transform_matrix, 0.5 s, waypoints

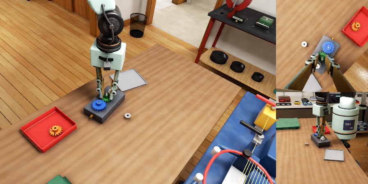R 547 -408 87, 0 0 -100, -55 83 0, 31. Camera 73 -873 736, 61 39 -68, 64 -76 13
matrix: -0.835 -0.550 0.000 0.547 -0.550 0.835 -0.002 -0.408 0.001 -0.001 -1.000 0.087; gripper: 0.031

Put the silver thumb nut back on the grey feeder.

matrix: -0.818 -0.576 0.000 0.548 -0.576 0.818 -0.002 -0.410 0.001 -0.002 -1.000 0.119
